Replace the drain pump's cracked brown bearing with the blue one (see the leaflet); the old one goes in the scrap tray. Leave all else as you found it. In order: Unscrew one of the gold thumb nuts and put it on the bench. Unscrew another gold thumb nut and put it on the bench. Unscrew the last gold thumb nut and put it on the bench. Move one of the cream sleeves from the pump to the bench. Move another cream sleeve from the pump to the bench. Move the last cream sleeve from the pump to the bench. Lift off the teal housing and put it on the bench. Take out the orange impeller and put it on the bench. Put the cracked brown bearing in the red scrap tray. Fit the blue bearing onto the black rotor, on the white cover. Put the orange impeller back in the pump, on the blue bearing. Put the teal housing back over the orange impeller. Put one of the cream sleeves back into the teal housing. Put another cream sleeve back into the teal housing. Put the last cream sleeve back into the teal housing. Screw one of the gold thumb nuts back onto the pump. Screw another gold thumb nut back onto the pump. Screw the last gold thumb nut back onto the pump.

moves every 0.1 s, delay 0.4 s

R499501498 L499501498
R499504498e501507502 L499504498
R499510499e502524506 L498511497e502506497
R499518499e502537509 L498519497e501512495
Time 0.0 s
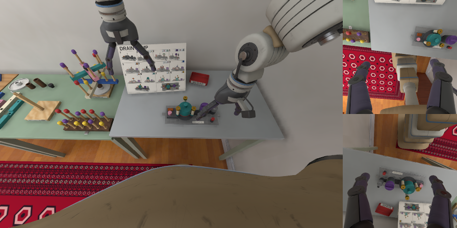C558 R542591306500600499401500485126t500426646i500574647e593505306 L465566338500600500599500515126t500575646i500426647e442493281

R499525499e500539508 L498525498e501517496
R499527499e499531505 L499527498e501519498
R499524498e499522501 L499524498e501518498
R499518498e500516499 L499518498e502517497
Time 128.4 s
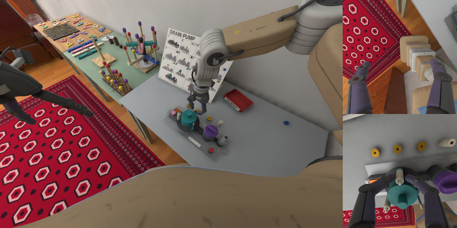C558 R527620332500600500562500422018t500483646i500518646e565524321 L423565290500600500599500515126t500575646i500426647e377486254

R499500503t500506497i500490496
R499495502t500511494i500483492
R499488502t500513494i500482492
R499481503
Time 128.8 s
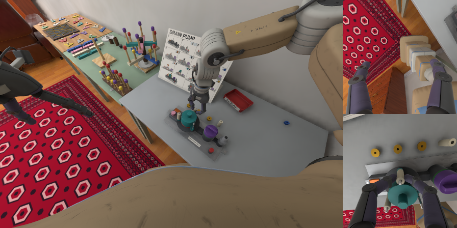C558 R527620332500600500562500422013t500487647i500516647e565524321 L423565290500600500599500515126t500575646i500426647e377486254

R498476503
R498474503
R499476504500503499500
R502485510499520499500
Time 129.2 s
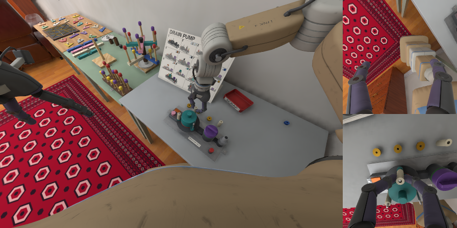C558 R527615332500600500562501422010t500487645i500514646e566521320 L423565290500600500599500515126t500575646i500426647e377486254

R505494517499539500500e527492494
R507505520500549500500e527498496
R507512521500552500500e528509499
R508517522500553500500e528517501
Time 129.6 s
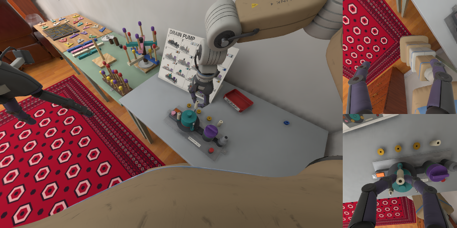C558 R528604334500600500552500415010t500487645i500514646e567515319 L423565290500600500599500515126t500575646i500426647e377486254

R509518522500554500500
R509519522500554499500
R508521522500553499500
R507523521501552500500e522519500
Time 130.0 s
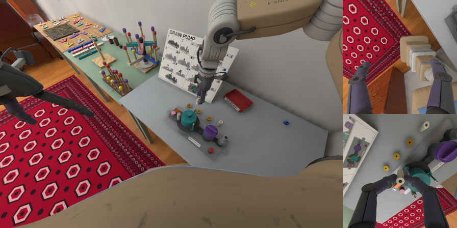C558 R531608341500600500480500402010t500487645i500514646e568518319 L423565290500600500599500515126t500575646i500426647e377487254

R507525521501553500500e523513499
R508527521500552500500
R507528520500548500500
R505526516501536500500
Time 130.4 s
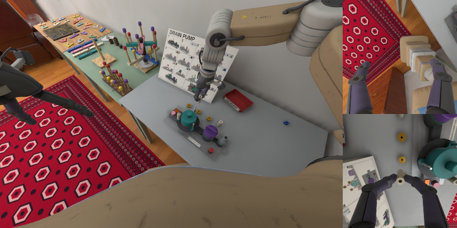C558 R535617349500600500416500446010t500487645i500514646e567527321 L423566290500600500599500515126t500575646i500426647e377487254

R503521511501521499500
R500512506500510500500
R499505504500503500500
hold
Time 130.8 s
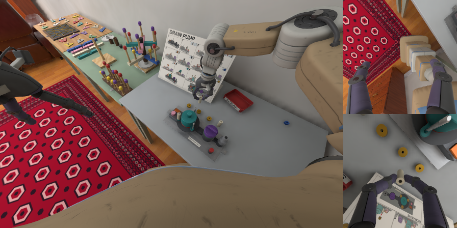C558 R539628356500600500401500512010t500487645i500514646e565536322 L423565290500600500599500515126t500575646i500426647e377486254

hold
R498505503
R498509503
R498510503
R499509504
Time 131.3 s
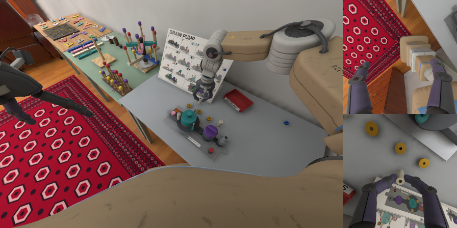C558 R539630357500600500402500521010t500487645i500514646e564538322 L423565290500600500599500515126t500575646i500426647e377486254

R499506504
hold
hold
hold
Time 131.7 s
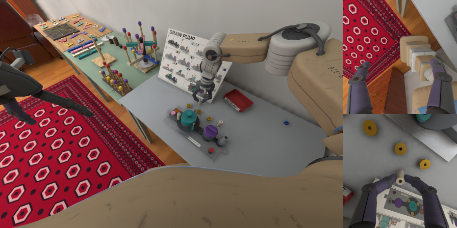C558 R539633357500600500402500521010t500487645i500514646e564540322 L423565290500600500599500515126t500575646i500426647e377486254

hold
R498502503500499499500t500506498i500491497
R498502503500498499500t500499500i500499500
R499502503500498500500t500498500i500502500
R499500503t500496500i500504500
R499491503t500491500i500509500
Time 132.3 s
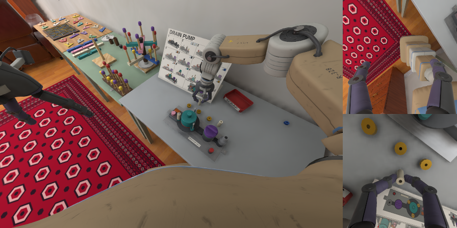C558 R539633357500600500402500520010t500487645i500514646e563540322 L423565290500600500599500515126t500575646i500426647e377486254

R497481502499498500500t500491500i500509500
R490473495499490500500i500505500
R481470486500480499500
R472471478500469499500e519470496
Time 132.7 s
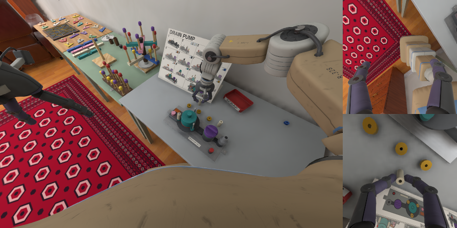C558 R539633357500600501402500518017t500484646i500517646e564539322 L423565290500600500599500515126t500575646i500426647e377486254

R467476473499462499500e512467495
R464480469499458499500e509472495
R463483468499456499500e507477495
R462486469498456500500
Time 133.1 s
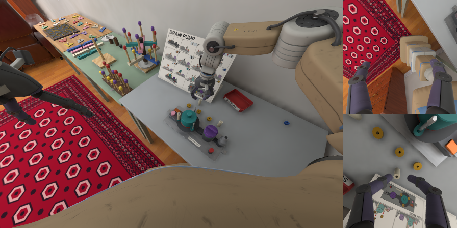C558 R534620352500600501400500497031t500476646i500524646e564529321 L423565290500600500599500515126t500575646i500426647e376486254

R462491469498456500500
R467500473499462500500
R474509480500471500500
R485518490499483500500
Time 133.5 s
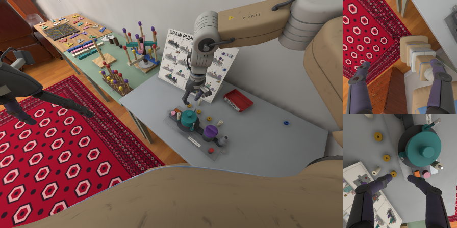C558 R519611337501600501421501438032t500476646i500524646e556519320 L423565290500600500599500515126t500575646i500426647e377486254

R494524499
R498524503
R499519503
R499512503
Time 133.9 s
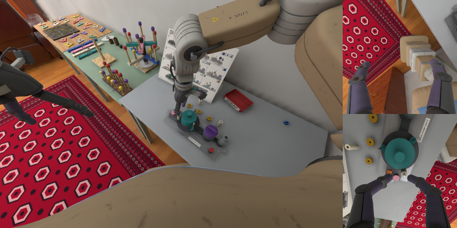C558 R507612325500600501462501407032t500476646i500524646e547519319 L423565290500600500599500515126t500575646i500426647e377486254

R498506503
hold
hold
R498501504501499499500t500504501i500496501
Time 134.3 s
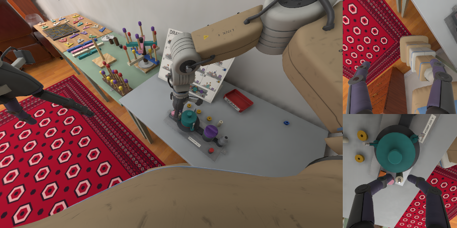C558 R507620325500600500464500407032t500476646i500524646e546525319 L423565290500600500599500515126t500575646i500426647e377486254

R498501505501498499500
Rt500505500i500496500
R498502503500501500500t500506500i500495500
Rt500506500i500495500
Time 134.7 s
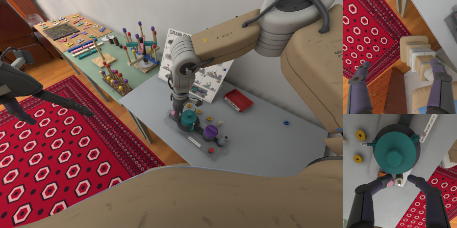C558 R507620325500600500464500407030t500476646i500523646e546525320 L423565290500600500599500515126t500575646i500426647e377486254

R498502503t500505500i500495500
Rt500506500i500495500
Rt500506500i500495500
Rt500503498i500495498
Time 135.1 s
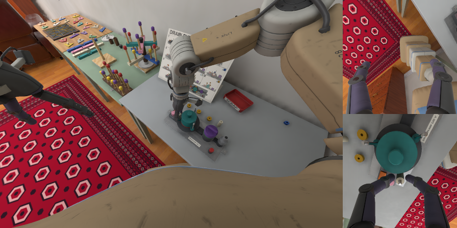C558 R507620325500600501464501407018t500484646i500518647e546525320 L423565290500600500599500515126t500575646i500426647e377486254

R498500503t500507496i500488495
R498495503t500512494i500481491
R498488503t500513494i500481491
R498481503t500513494
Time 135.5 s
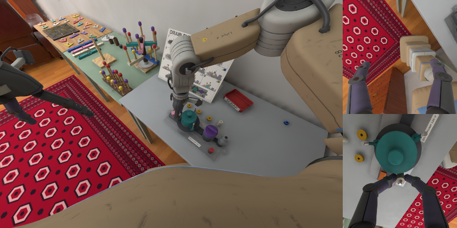C558 R507620325500600501464501407012t500487647i500516647e546525319 L423565290500600500599500515126t500575646i500426647e377486254

R498476503
R498475503
R498477502499498499500i500481492
R497488492499485499500
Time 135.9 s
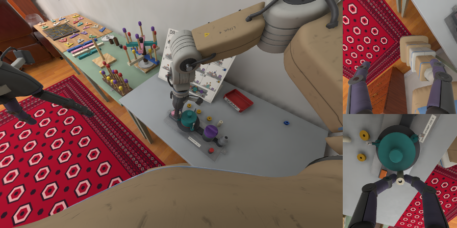C558 R507615325500600501464501407010t500487646i500514646e547521319 L423565290500600500599500515126t500575646i500426647e377486254

R496501482500469499500
R495515475500460499500
R495526472499456499500
R496533474499459499500
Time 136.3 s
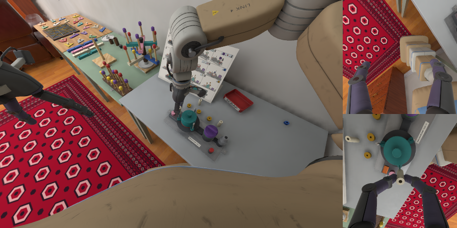C558 R506605323500600501473501404010t500487646i500514646e548515317 L423565290500600500599500515126t500575646i500426647e377486254

R497536477499463500500
R497536482499470500500
R498534487500477500500
R498528494500487500500
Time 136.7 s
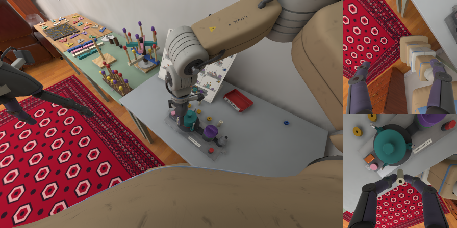C558 R505615311501600501534500406010t500487646i500514646e544518318 L423565290500600500599500515126t500575646i500426647e377486254

R498520499500495500500
R498512502500498500500
Re516496504
hold
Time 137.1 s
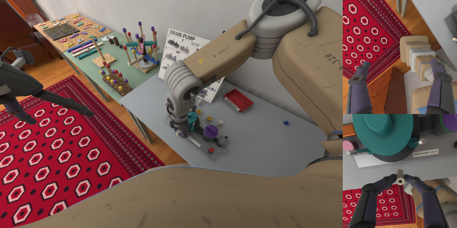C558 R505628304500600500564500423010t500487646i500514646e540527319 L423565290500600500599500515126t500575646i500426647e377486254

hold
hold
hold
R498505502
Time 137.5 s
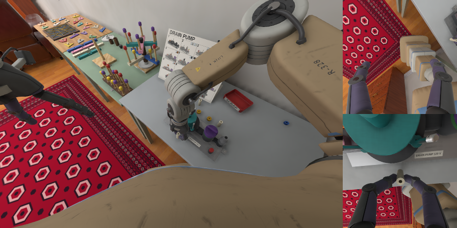C558 R505631304500600500566500425010t500487646i500514646e539529318 L423566290500600500599500515126t500575646i500426647e377487254

R498509502
R498510503
R498509503
R499507502
hold
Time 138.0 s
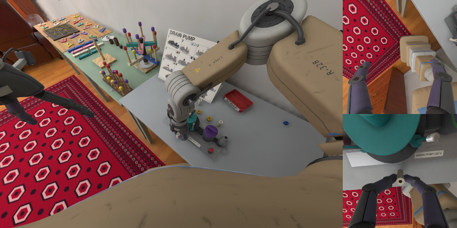C558 R505632304500600500565500424010t500487646i500514646e539530319 L423566290500600500599500515126t500575646i500426647e377487254

hold
R498502503
hold
hold
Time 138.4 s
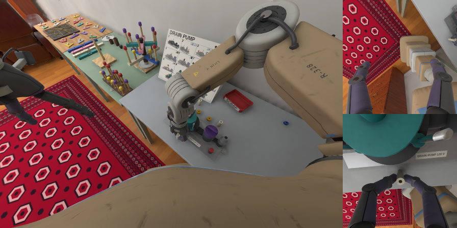C558 R505634304500600500565500424010t500487646i500514646e539532319 L423566290500600500599500515126t500575646i500426647e377487254

hold
R497503503
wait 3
R498503502500501499500t500506498i500490497
R499502502500502499500t500500499i500499500
